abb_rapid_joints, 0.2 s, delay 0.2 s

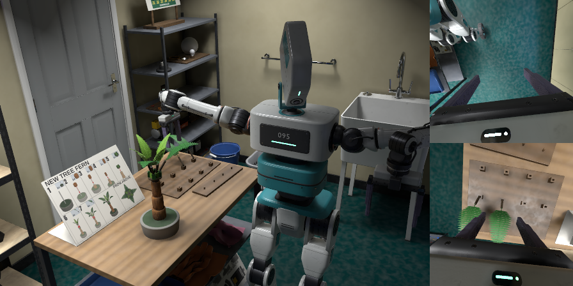R joints 141 70 64 66 -119 -80 -46, -103 -724 163, 0 10 -99, 100 -1 0, 90. L joints 26 105 -8 119 111 -99 26, 308 430 287, 0 0 -100, 0 100 0, 128. Torso joints 390. Base. Camera 1530 530 1069, -78 -47 -41, -50 86 -4
T_ROB_R: MoveAbsJ [141.5,70.4,64.4,66.1,-118.8,-79.5,-45.7], vmax, fine, tool0;
T_ROB_R: g_MoveTo 89.8;
T_ROB_L: MoveAbsJ [25.5,105.2,-8.2,118.7,110.9,-98.7,25.9], vmax, fine, tool0;
T_ROB_L: g_MoveTo 128.0;
Set_torso [390.1];
Set_base [0.0,0.0,0.0];

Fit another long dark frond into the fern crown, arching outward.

T_ROB_R: MoveAbsJ [140.7,76.0,70.4,60.4,-120.0,-74.8,-42.1], vmax, fine, tool0;
